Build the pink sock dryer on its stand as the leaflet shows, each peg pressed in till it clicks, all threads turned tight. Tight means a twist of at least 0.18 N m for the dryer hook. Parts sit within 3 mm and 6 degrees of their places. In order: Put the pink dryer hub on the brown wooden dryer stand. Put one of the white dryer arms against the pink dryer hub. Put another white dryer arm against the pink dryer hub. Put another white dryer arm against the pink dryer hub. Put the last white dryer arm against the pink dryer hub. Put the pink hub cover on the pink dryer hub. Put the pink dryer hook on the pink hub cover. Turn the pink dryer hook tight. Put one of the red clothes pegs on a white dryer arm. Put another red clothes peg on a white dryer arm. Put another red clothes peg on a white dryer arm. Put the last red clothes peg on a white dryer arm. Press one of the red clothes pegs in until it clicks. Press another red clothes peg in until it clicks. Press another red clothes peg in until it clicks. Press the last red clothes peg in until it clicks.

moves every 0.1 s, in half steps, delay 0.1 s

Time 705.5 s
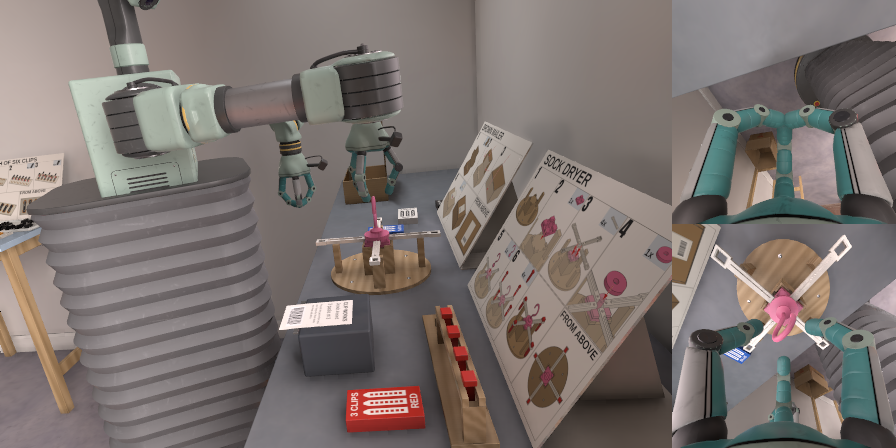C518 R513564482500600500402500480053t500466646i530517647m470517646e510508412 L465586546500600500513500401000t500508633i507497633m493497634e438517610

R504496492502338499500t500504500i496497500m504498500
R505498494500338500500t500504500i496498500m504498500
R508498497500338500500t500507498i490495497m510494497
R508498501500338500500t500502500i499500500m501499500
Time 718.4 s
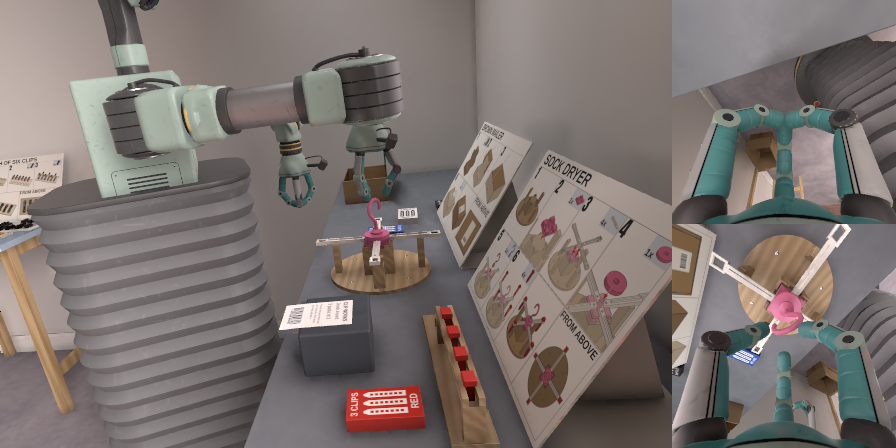C518 R514565484500600501400500494039t500473647i524514647m476514646e510509413 L465586546500600500513500401000t500508633i507496633m493497633e438517610

R498496501500340500500
R497496502500340500500
R495496503502340499500
R491498504502340499500
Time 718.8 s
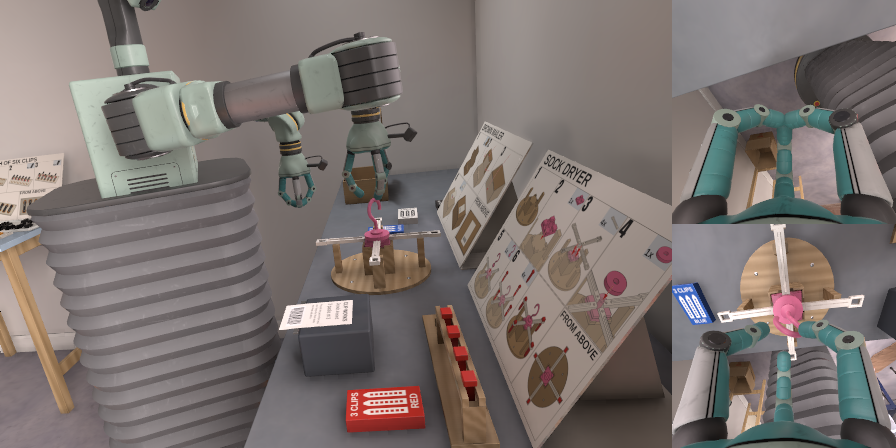C518 R514565484499600500439500421039t500473647i524514647m476514646e510504413 L465586546500600500513500401000t500508633i507496633m493497633e438517610

R488498504502340499500
R487498502502340499500
R484498499502340499500
R485498493502340499500
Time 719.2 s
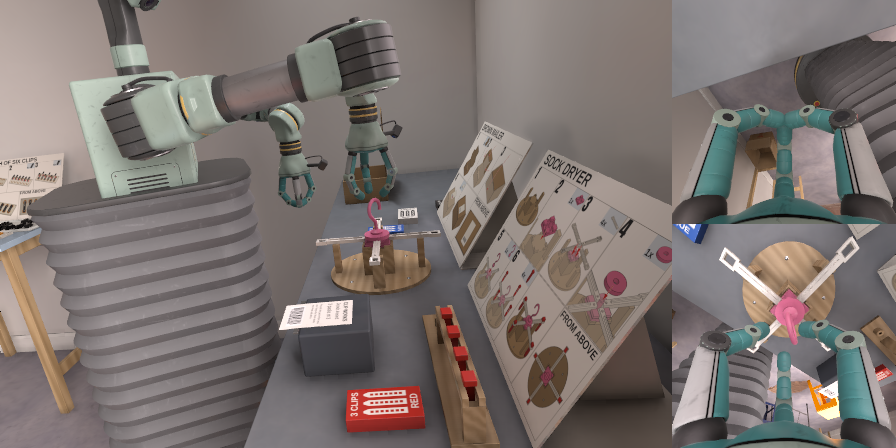C518 R512565485500600500520500402039t500473647i524514647m476514646e510498414 L465586546500600500513500401000t500508633i507496633m493497633e438517610

R486510488500340500500
R488522484500344500500
R491534484500358500500
R492538486500384500500
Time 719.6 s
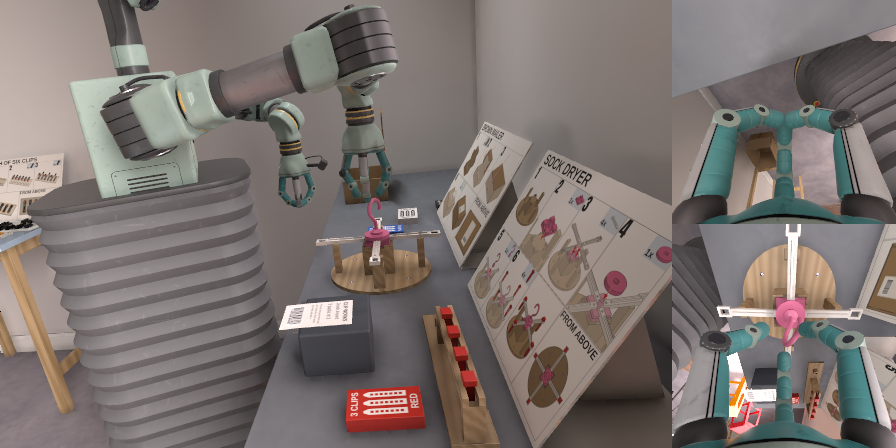C518 R510566483500600500587500451039t500473647i524514647m476514646e509495414 L465586546500600500513500401000t500508633i507496633m493497633e438517610

R494528492500446500500
R497516500500516500500
R501504509500580500500
R504500512500622500500
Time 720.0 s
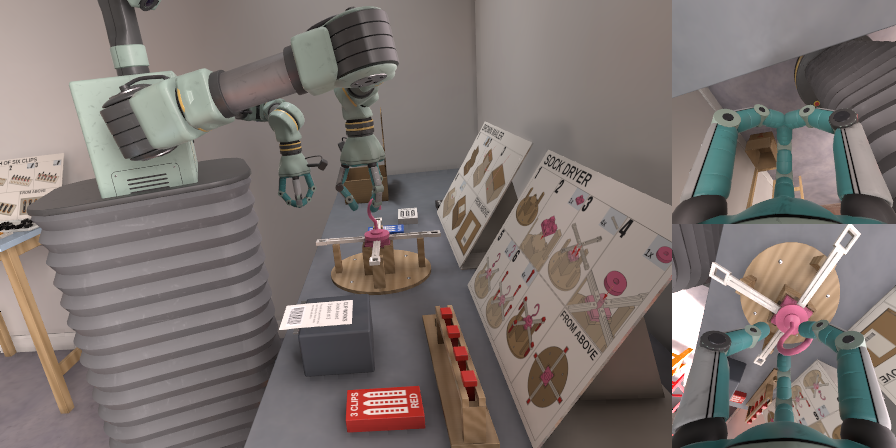C518 R510571482500600500599500490039t500473647i524514647m476514646e509496414 L465586546500600500513500401000t500508633i507496633m493497633e438517610

R508498514500644500500
R509498513500652500500
R511498509500656500500i499502500
R515498507500656500500m500499500
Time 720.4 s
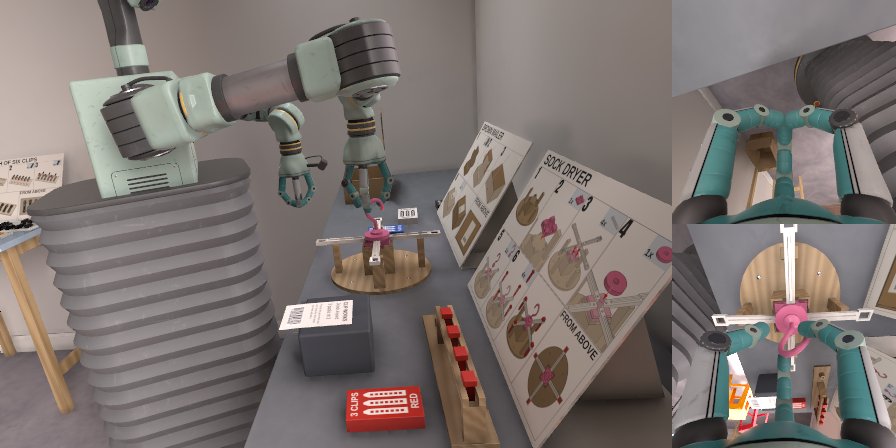C518 R511572484499600500571501429039t500473647i525513647m476514647e510500415 L465586546500600500513500401000t500508633i507496633m493497633e438517610

R514498502500658500500e504542499
R516498498500658500500i499502500
R515498494500658500500
R516500491500656500500
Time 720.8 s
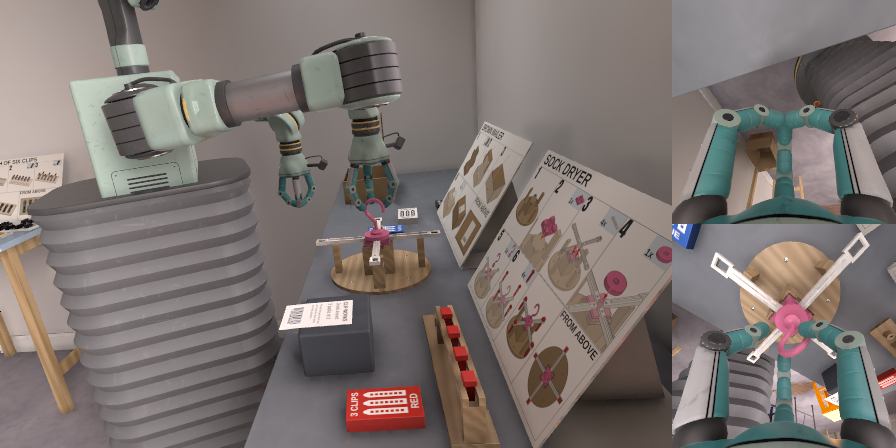C518 R513572485500600501495501400040t500473647i524513647m475514647e511505415 L465586546500600500513500401000t500508633i507496633m493497633e438517610

R512498489498656501500m501499500
R510498486498656501500
R506498484498658501500i500502500
R505500482500658500500
